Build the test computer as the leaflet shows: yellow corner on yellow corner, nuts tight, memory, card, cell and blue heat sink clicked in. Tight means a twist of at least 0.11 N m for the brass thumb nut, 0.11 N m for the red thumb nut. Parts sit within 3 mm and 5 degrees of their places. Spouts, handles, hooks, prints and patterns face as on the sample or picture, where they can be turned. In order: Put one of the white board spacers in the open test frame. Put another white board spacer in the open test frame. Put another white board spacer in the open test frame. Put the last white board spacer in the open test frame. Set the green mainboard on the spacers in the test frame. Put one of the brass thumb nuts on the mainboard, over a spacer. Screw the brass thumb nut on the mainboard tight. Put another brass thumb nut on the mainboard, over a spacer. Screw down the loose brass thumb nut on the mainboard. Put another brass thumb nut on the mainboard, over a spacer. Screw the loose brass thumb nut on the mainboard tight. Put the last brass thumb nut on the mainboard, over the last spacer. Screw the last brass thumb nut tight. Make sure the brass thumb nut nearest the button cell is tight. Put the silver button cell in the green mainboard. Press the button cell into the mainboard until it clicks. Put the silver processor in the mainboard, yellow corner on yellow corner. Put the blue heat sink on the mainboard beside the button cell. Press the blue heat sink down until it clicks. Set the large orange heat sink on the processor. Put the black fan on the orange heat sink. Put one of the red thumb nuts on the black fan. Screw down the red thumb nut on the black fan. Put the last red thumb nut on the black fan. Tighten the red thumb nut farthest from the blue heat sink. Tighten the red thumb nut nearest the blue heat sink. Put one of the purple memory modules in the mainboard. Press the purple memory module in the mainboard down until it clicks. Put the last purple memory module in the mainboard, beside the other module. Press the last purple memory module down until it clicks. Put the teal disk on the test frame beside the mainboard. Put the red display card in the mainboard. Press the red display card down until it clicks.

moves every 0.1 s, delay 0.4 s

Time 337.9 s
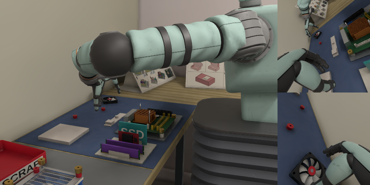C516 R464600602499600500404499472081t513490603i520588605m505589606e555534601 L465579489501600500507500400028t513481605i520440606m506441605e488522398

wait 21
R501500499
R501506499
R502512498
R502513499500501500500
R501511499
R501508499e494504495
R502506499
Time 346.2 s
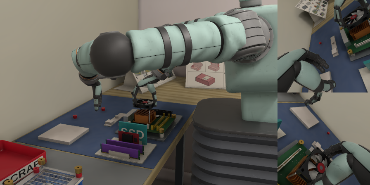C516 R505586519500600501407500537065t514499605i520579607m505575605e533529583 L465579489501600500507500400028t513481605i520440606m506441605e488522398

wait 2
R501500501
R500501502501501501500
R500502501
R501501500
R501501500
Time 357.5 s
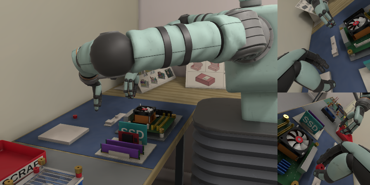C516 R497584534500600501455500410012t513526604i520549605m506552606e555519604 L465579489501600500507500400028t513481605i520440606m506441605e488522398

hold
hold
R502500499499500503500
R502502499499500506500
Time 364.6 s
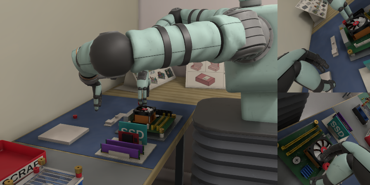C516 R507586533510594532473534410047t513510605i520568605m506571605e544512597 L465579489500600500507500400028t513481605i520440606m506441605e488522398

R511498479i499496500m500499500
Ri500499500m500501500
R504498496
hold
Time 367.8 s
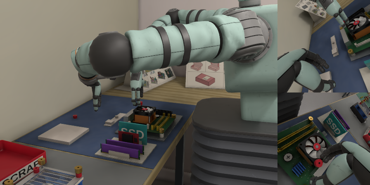C516 R504587531510594532473534410045t513510605i520568606m505567605e542512595 L464580489501600500507500400028t513481605i520440606m506441605e488522398

R475500508m497491500
R490500494m498491500
R510500480i498492500m500498500
R524498490i499497500
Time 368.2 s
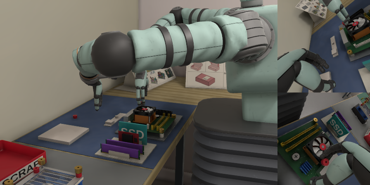C516 R501587534511594532474534410050t513510605i522575605m506571605e543512596 L465579489500600500507500400028t513481605i520440606m506441605e488522398

R527497506i500499500m501502500
R509498512
R487499511
R475500510i500501500
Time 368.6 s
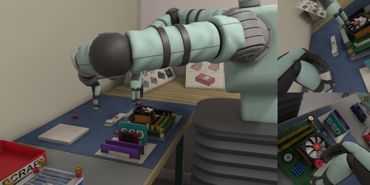C516 R504587531510594532473534410045t513510605i520568605m505567605e542512594 L464580489501600500507500400028t513481605i520440606m506441605e488522398

R475500508m497492499
R490500494i498496500m498492499
R510500480i498492500m499498500
R524498490i499497500
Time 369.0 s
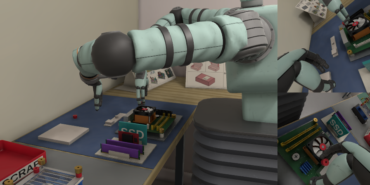C516 R502586534510594532474534409051t513510605i522572605m507574606e543513596 L465579489500600500507500400028t513481605i520440606m506441605e488522398

R527497506i500499500m500501500
R509498512
R487499511
R476500510i500501500
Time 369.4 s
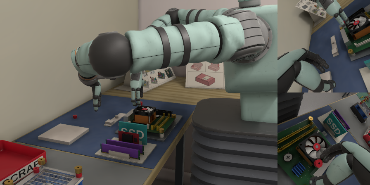C516 R503587531510594532473534410045t513510605i520567605m505567605e542512594 L464580489501600500507500400028t513481605i520440606m506441605e488522398

R475501508m498492500
R490500494m499493500e490498491
R510500481i498493500m500498500
R524498490
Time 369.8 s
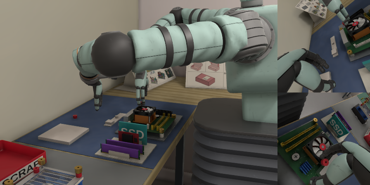C516 R501586534511594532474534410050t513510605i523574605m505571605e543513596 L465579489500600500507500400028t513481605i520440606m506441605e488522398

R527497506i500499500m500501500
R509498512
R487499511
R475500510
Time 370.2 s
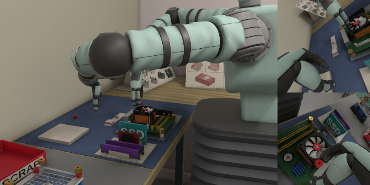C516 R504587531510594532473534410045t513510605i520568605m505567605e542511594 L464580489501600500507500400028t513481605i520440606m506441605e488522398

R474501508m498492500
R490500494m499493499
R509499479i498493500m500498500
R511498482i499498500
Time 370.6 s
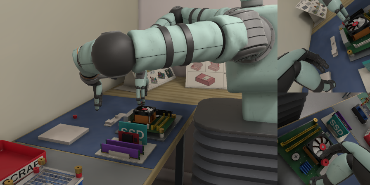C516 R502586534510594532474533409050t513510605i522572605m506573606e543512595 L465579489500600500507500400028t513481605i520440606m506441605e488522398

Rm500501500
hold
hold
R514499507
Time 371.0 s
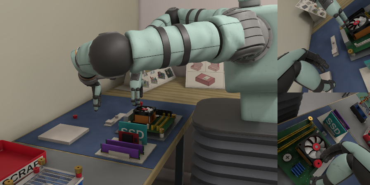C516 R501587529510594532473534410045t513510605i520568605m505567605e540512592 L465579489501600500507500400028t513481605i520440606m506441605e488522398

R525498514
R510498513
R488498510
R477499509
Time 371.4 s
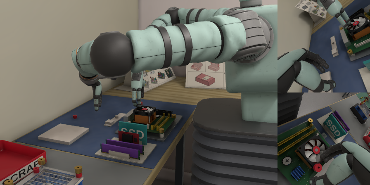C516 R503587530510594532473534410045t513510605i519568605m505568605e541512594 L465579489501600500507500400028t513481605i520440606m506441605e488522398

R475500507m498492500
R490500494i499496500m499492500
R508500479i499494500m500498500
R511498482
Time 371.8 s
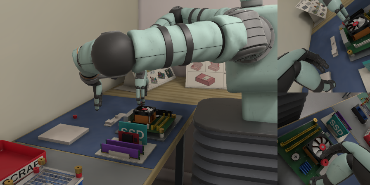C516 R502586534510594532474534410050t513510605i521572605m506574605e543512595 L465579489500600500507500400028t513481605i520440606m506441605e488522398

Rm500502500
hold
Ri500501500m500501500
R502499501
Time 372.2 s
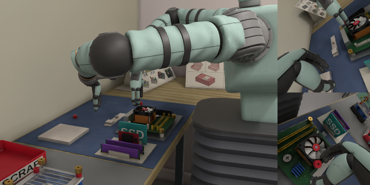C516 R501587529510594532473534410045t513510605i520568605m505567605e540512592 L465579489501600500507500400028t513481605i520440606m506441605e488522398

R514499508
R523499514
R509499513e510496509
R488499510
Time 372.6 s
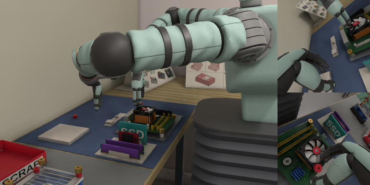C516 R502587529510594532473534410046t513510605i520568605m505568605e540512592 L465579489501600500507500400028t513481605i520440606m506441605e488522398

R476499509m499497500
R475499507m497492500
R491500494i498496500m499492499
R510500480i498493500m500498500
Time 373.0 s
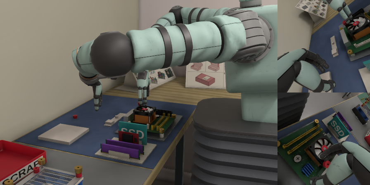C516 R505586533510594532473533410049t513510605i520568605m508575605e544511596 L465579489500600500507500400028t513481605i520440606m506441605e488522398

R524498489i500497500
R528497506i500499500m500502500
R510498512m500501500
R487499511i500501500
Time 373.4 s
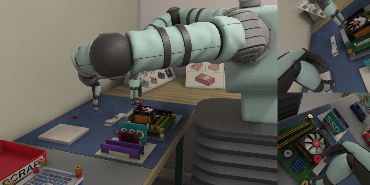C516 R500587531511594532473534410045t513510605i520569605m505567605e540511593 L464580489501600500507500400028t513481605i520440606m506441605e488522398

R475500509
R473501508m497494500
R489501494m498492500
R508499479i498494500m499498500
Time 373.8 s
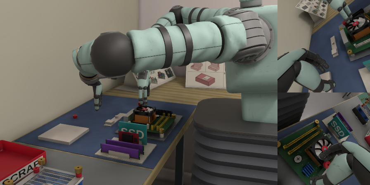C516 R505586533510594532474533409048t513510605i520568605m509573605e544511596 L465579489500600500507500400028t513481605i520440606m506441605e488522398

R511497483
R506498493i500499500m500501500
hold
hold
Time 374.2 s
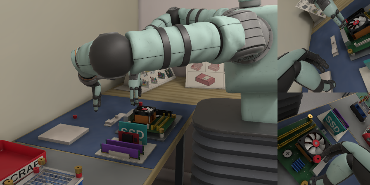C516 R500587530511594532473534410045t513510605i520569605m505567605e540511593 L464580489501600500507500400028t513481605i520440606m506441605e488522398

hold
hold
R500490500500501501500t500505500i500495500m500495500
R496482501499503502500
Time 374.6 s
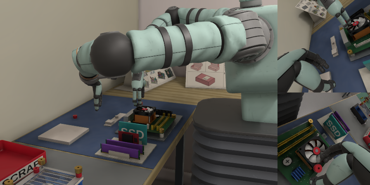C516 R501587528510594532473534410045t513510605i520568605m505568605e539511592 L465579489500600500507500400028t513481605i520440606m506441605e488522398

R480485505498508503500i500495500m500495500
R463493510498513505500t500504500i500495500m500495500
R453502513496518507500t500504500e494505494
R449508514495523509500t500502500i500499500m500499500e492511493
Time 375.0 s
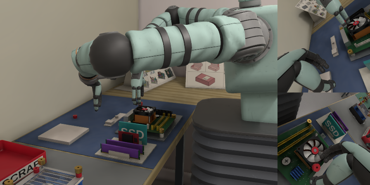C516 R500583529510594531471533410039t513513605i520565605m505565605e540509593 L465579489501600500507500400028t513481605i520440606m506441605e488522398

R449510514495526510500t501508499i500497500m500496499e491516492
R451510513494527509500t500501500i500499500m500499500e490516490
R452509513493528509500t500507499i500496500m500496499e489514487
R452510513493528508500t499498500i500501500m500501500
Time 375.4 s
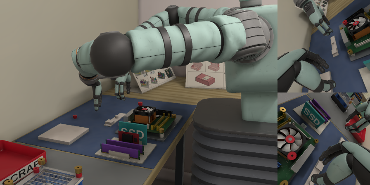C516 R477584534508597522440523423031t513517605i520560605m505561605e538511591 L465580489501600500507500400028t513481605i520440606m506441605e488522398

R450511513494528507500i500501500
R449513514494527506500
R453516513494523505500
R460518510496517504500
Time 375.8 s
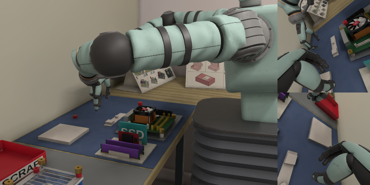C516 R455589540505599509412509453025t513521604i520558605m505558605e533518585 L465579489500600500507500400028t513481605i520440606m506441605e488522398

R474518507498512503500
R488516504499507502500
R497509501
R501502500500501501500
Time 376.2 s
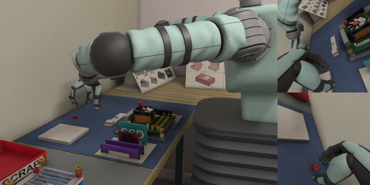C516 R435597544502600500402502482028t512519604i520560605m505560605e525528571 L465579489501600500507500400028t513481605i520440606m506441605e488522398

hold
hold
hold
hold
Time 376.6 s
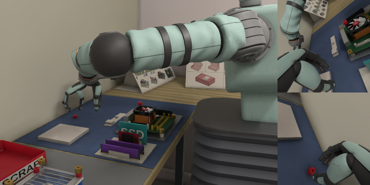C516 R433601545501600499401501487029t512519604i520560605m505560605e524533565 L465579489500600500507500400028t513481605i520440606m506441605e488522398

hold
R503497500
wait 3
R502505499
R503512499
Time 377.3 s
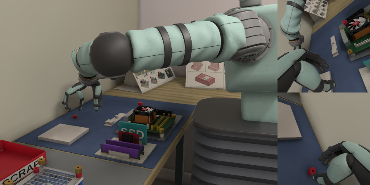C516 R433601545500600500401500487029t512519604i520560605m505560605e524533565 L465579489501600500507500400028t513481605i520440606m506441605e488522398

R503513500
R503510500
R503507499500500501500
R502505500
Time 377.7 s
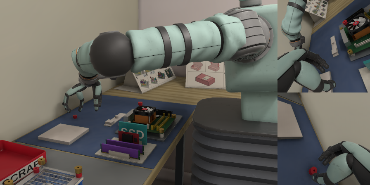C516 R433604545500600499401500487029t512519604i520560605m505560605e524535564 L465579489501600500507500400028t513481605i520440606m506441605e488522398

R502502500
hold
R503498500
hold
